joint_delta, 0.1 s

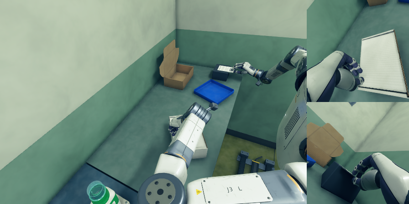R joints -2 76 -65 44 85 79 25, 373 -757 857, 87 -17 -46, 47 0 88, 2, tips 15 39 125, 24 57 126, 7 55 125, -10 40 66, -22 39 60. L joints 84 34 -97 121 50 -68 67, 467 22 930, -6 3 -100, -88 48 7, 10, tips 15 -34 125, 21 -59 125, 4 -59 125, -13 -60 122, -28 -62 109. Torso joints 704. Base. Camera 283 508 1564, 43 -64 -64, -87 -49 -9

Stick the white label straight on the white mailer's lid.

R501499500498499500501498t501507498i499495498m499494499r500500498l501500498 L500500500500500500500499t500500500i500499500m500499500r500501499l500500500 B500500500
